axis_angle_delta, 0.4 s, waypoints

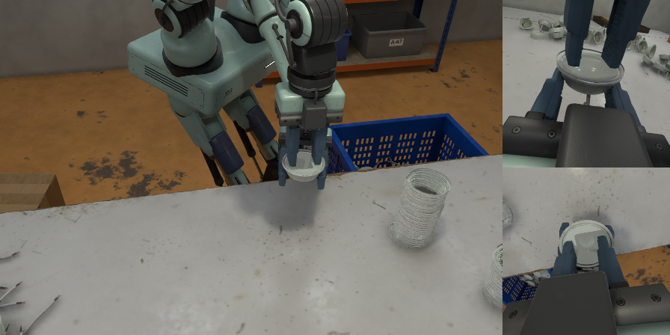R 421 -435 178, 1 0 -100, -75 -66 0, 30. L 422 -437 133, 45 -89 0, -89 -45 0, 54. Camera 689 -987 630, -44 65 -62, 83 56 1

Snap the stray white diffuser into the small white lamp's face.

right position: 0.0 0.0 -1.1; rotation: -0.97 -0.21 -0.09 0.9
left position: -0.1 -0.1 0.8; rotation: -0.91 -0.38 -0.16 1.2; gripper: 4.4
